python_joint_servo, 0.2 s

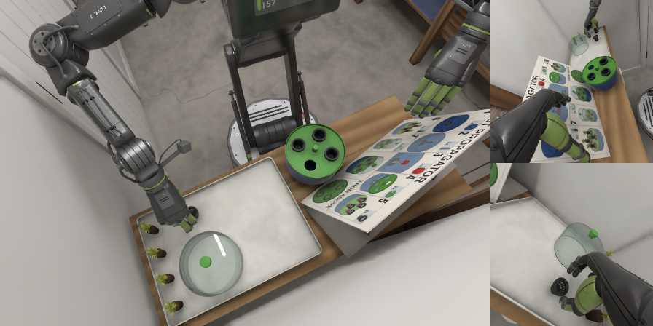R joints 23 79 -44 106 62 -38 20, 440 -390 72, -1 1 -100, 98 21 -1, 46, tips 15 16 124, 24 78 126, 7 78 125, -9 40 66, -21 39 60. L joints 28 78 -24 130 90 -63 -9, 363 248 218, 1 1 -100, -60 80 0, 96, tips 15 12 123, 21 -106 124, 4 -106 125, -13 -107 122, -28 -104 102. Torso joints 464. Base. Camera 654 -213 811, -38 2 -93, 27 96 -9
right.servo_j([0.396, 1.379, -0.775, 1.857, 1.074, -0.655, 0.355])
right.gripper.move(0.046)
right.move_thumb(0.015, 0.016, 0.124)
right.move_index(0.024, 0.078, 0.126)
right.move_middle(0.007, 0.078, 0.125)
right.move_ring(-0.009, 0.040, 0.066)
right.move_little(-0.021, 0.039, 0.060)
left.servo_j([0.481, 1.368, -0.421, 2.270, 1.562, -1.098, -0.160])
left.gripper.move(0.096)
left.move_thumb(0.015, 0.012, 0.123)
left.move_index(0.021, -0.106, 0.124)
left.move_middle(0.004, -0.106, 0.125)
left.move_ring(-0.013, -0.107, 0.122)
left.move_little(-0.028, -0.104, 0.102)
torso.move(0.464)
base.move(0.000, 0.000, 0.000)

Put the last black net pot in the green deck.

right.servo_j([0.387, 1.377, -0.777, 1.858, 1.056, -0.642, 0.368])
right.move_index(0.023, 0.077, 0.126)
right.move_ring(-0.010, 0.040, 0.065)
right.move_little(-0.022, 0.039, 0.059)
